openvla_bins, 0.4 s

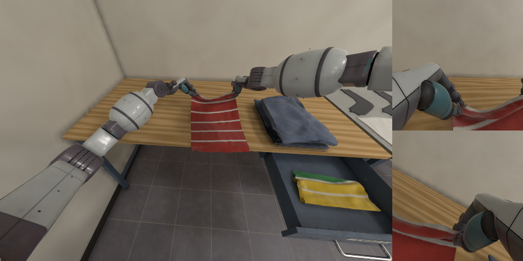R 241 -225 809, -7 45 89, 8 -89 45, 0, tips 19 53 153, 32 63 155, 7 62 153. L -14 -235 828, 72 37 58, -8 88 -46, 0, tips 18 -52 154, 29 -64 155, 5 -64 155. Base. Head 5 45. Camera 1328, 0 -71 -71

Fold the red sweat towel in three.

128 125 131 128 128 128 0 128 128 128 128 128 128 128 128 128 128 125 131 128 128 128 0 128 128 128 128 128 128 128 128 128 128 128 128 128 128
